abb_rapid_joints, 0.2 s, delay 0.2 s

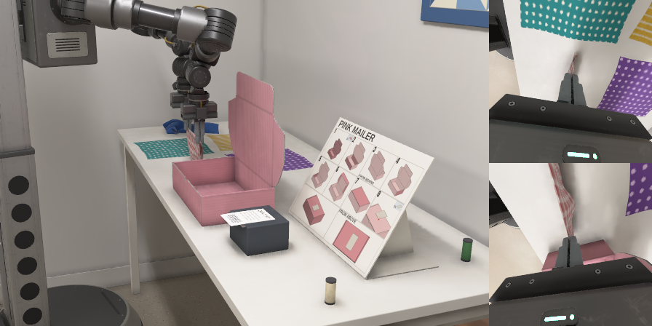R joints 79 40 -108 114 -70 -18 87, 425 -266 907, 1 0 -100, 97 -26 1, 2. L joints 79 -15 -107 66 -73 -5 67, 474 -82 907, 1 0 -100, 97 -26 1, 2. Torso joints 857. Base. Camera -465 -1983 1412, 50 81 -29, 85 -52 1
T_ROB_R: MoveAbsJ [78.9,39.8,-107.6,113.6,-70.2,-17.9,87.0], vmax, fine, tool0;
T_ROB_R: g_MoveTo 1.9;
T_ROB_L: MoveAbsJ [78.8,-14.9,-107.1,65.8,-72.6,-4.9,66.7], vmax, fine, tool0;
T_ROB_L: g_MoveTo 1.8;
Set_torso [856.9];
Set_base [0.0,0.0,0.0];

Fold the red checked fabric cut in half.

T_ROB_R: MoveAbsJ [75.3,39.0,-109.2,116.0,-68.6,-25.6,89.7], vmax, fine, tool0;
T_ROB_R: g_MoveTo 2.9;
T_ROB_L: MoveAbsJ [75.9,-13.0,-108.2,71.8,-70.7,-11.4,70.5], vmax, fine, tool0;
T_ROB_L: g_MoveTo 2.7;
